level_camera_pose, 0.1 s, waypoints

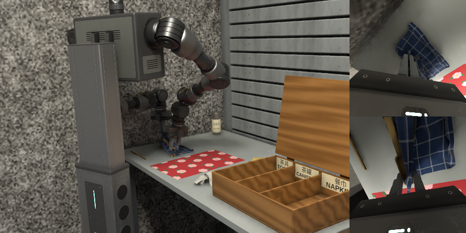R -37 596 2036, -20 97 10, 86 13 50, 26. L -98 549 2208, 3 100 3, 90 -1 -44, 2. Base. Camera 639, -1 21 98, 100 6 0
R491649759480597510586513550026 L476637802503600503590499456002 B500500500

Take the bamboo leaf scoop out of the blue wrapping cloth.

R491649759480597515586511549000 L475640803503600505590500456000
